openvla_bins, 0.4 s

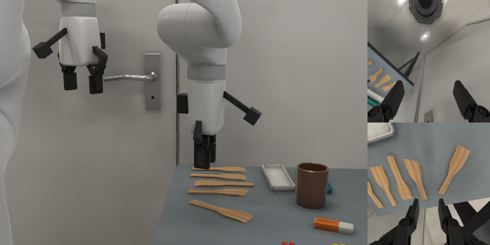R 43 62 812, -1 98 20, -30 19 -94, 38. L -227 -81 909, 0 98 20, -75 -13 65, 89. Camera 318, 0 -98 -20

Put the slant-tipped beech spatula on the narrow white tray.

127 147 145 127 84 119 108 128 128 128 128 128 128 255
